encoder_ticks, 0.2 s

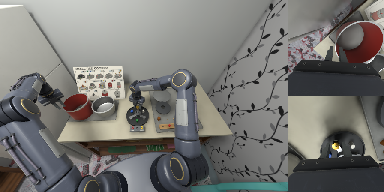R joints 0 53 23 85 -44 60 79, 526 -87 852, -1 0 -100, -59 -81 0, 38. L joints 10 45 -19 51 -6 78 12, 578 438 965, -1 0 -100, 55 -83 0, 18. Torso joints 491. Base. Head -14 47. Camera 51 -19 1504, 66 -17 -74, -25 -97 0
2050,2649,2307,3014,1543,2728,2950,38,2164,2555,1837,2626,1983,2941,2181,18,491,0,0,2048,1885,2586

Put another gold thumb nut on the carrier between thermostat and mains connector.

2055,2623,2320,3018,1554,2750,2941,38,2164,2555,1837,2627,1983,2941,2181,18,491,0,0,2048,1884,2586
